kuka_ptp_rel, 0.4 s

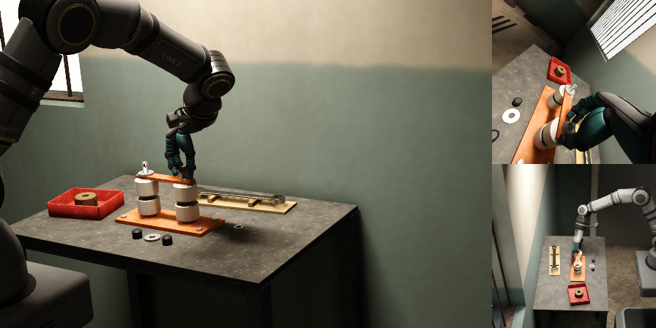R joints 40 30 27 94 29 56 -98, 504 -43 907, 1 0 -100, 42 91 0, 26, tips 12 20 105, 20 58 105, 5 59 105. Torso joints 493. Base. Camera -609 -860 1319, 82 50 -28, 51 -86 -6

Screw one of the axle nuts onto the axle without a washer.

PTP_REL {A1 -9.74, A2 16.92, A3 2.48, A4 -27.37, A5 -18.49, A6 30.74, A7 -23.51}
GRIP(26.1)
